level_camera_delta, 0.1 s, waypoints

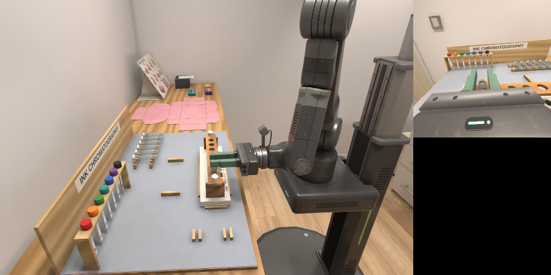R 10 395 623, -100 1 -4, -4 -1 100, 24. Base. Camera 539, -1 46 89, 100 3 0

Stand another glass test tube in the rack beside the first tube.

R480480510500498489505 B500501500
